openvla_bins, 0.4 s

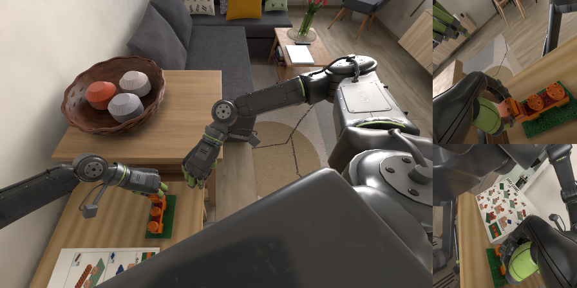R -46 123 509, -14 75 64, -52 49 -69, 0, tips 21 44 80, 17 48 125, 6 43 74, -10 40 67, -22 39 60. L -212 173 587, -1 54 84, -100 2 -3, 26, tips 14 -24 124, 23 -65 125, 6 -66 125, -10 -42 56, -22 -42 51. Base. Head -26 58. Camera 1424, 0 -53 -85

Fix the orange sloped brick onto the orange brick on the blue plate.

128 128 128 128 128 128 0 128 128 128 128 128 128 128 128 128 128 128 128 128 128 128 128 131 132 127 127 127 29 130 128 129 128 128 128 128 128 128 128 128 128 128 128 128 128 128 128 128 128
